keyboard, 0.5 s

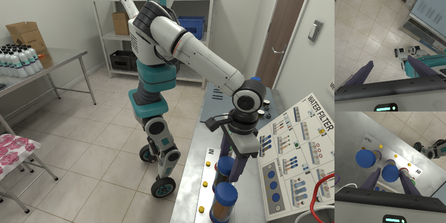R 176 470 338, -1 100 0, -11 0 99, 71. L -18 257 1330, 0 100 0, 36 0 -93, 128. Base. Camera 633, -2 59 80, 100 3 0

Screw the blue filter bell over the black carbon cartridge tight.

R> q40
